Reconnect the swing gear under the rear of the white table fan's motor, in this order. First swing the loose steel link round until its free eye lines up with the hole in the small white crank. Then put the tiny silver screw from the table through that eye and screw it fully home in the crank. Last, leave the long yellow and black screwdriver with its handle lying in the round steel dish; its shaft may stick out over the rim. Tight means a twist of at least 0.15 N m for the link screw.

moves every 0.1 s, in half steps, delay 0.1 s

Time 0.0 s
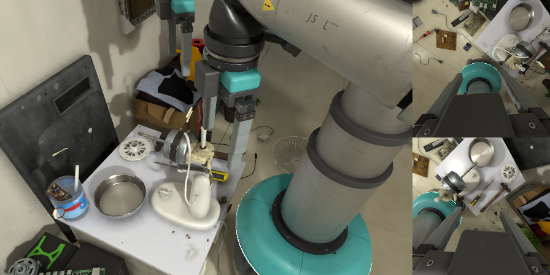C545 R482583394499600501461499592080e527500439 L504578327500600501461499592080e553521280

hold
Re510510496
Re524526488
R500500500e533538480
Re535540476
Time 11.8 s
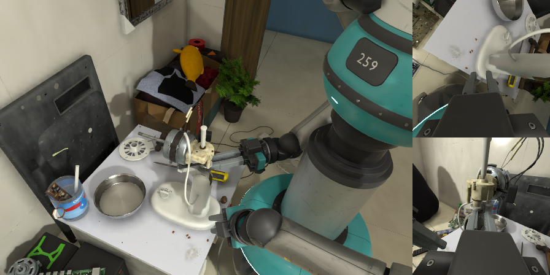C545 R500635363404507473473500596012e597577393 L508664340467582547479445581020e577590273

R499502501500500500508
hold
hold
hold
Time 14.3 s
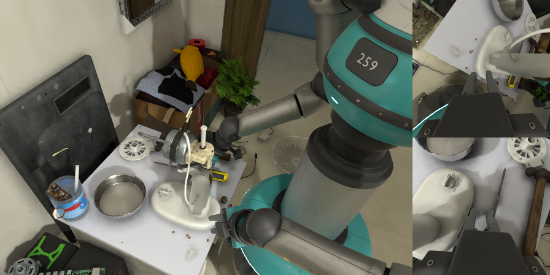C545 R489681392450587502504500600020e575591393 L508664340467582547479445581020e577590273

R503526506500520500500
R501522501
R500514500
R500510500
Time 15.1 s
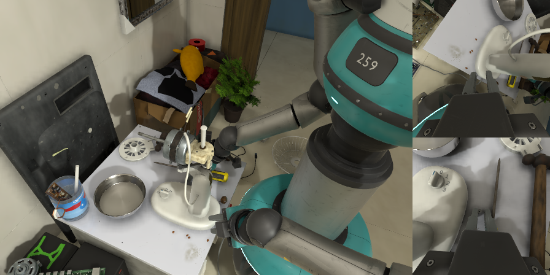C545 R490687394451587508517500599012e571592385 L508664340467582547479445581020e577590273

hold
R500498500501498501500
R500490500510484502500
R500480503520466503500
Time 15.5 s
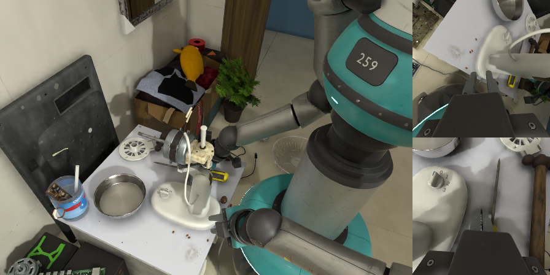C545 R490687394450586508516500599002e572592385 L508664340467582547479445581020e577590273

R500478506532448505500
R498484504538438505500
R500492503527458502500
hold
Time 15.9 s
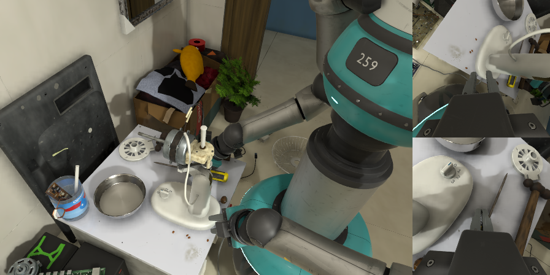C545 R489683395445583508482478596002e575591392 L508664340467582547479445581020e577590273

hold
R500500500
R500500500503494500500
R497496503523466501500
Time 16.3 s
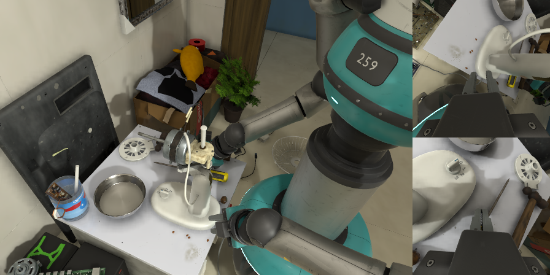C545 R490683395444582508475474593002e575590393 L508664340467582547479445581020e577590273

R494494505545438501500
R493492504555426500500
R491492503557424499500
R491494503558424500500
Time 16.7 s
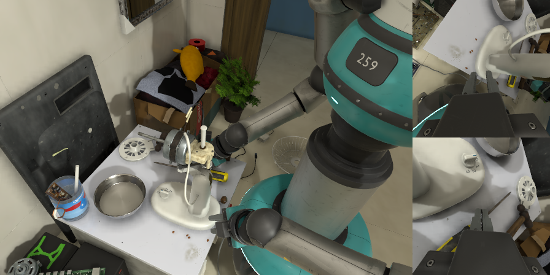C545 R489682395441580508449455573002e575589399 L508664340467582547479445581020e577590273

R493496501561424501500
R492496500564426501500
R492496500564430501500
R492498497564430501500
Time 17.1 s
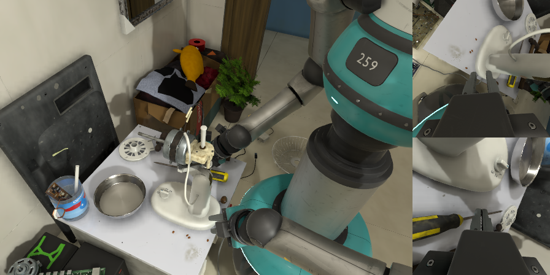C545 R487680396435576509424435499002e572588406 L508664340467582547479445581020e577590273

R492500497566432501500
R492504494569434501500
R493506493569436501500
R495508494568440499500
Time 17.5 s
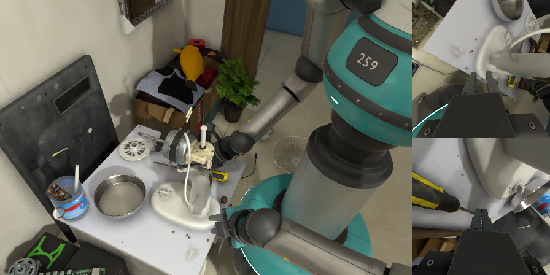C545 R485681395430570511443453433002e567588410 L508664340467582547479445581020e577590273

R495512494564446501500
R496520496551458502500
R499526496534470501500
R502522496517484501500
